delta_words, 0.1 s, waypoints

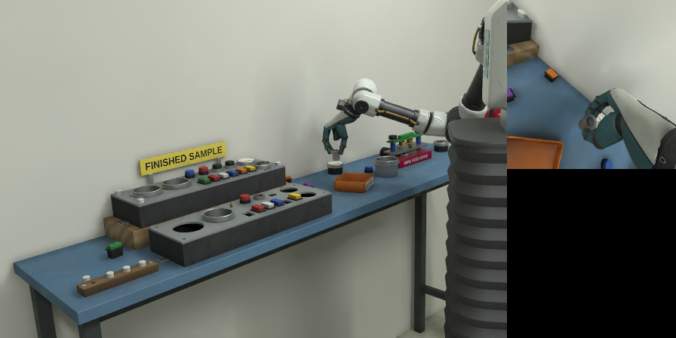R 250 431 1908, 0 100 1, -72 0 69, 23, tips 15 28 124, 24 65 126, 6 67 125, -10 43 56, -22 42 51. Base. Camera 535, -1 24 97, 100 6 0

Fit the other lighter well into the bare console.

R left 25 up 6 near 36 ccw 10 close 14t502518495i498490497m500491497r500500500l501500500 B500499500
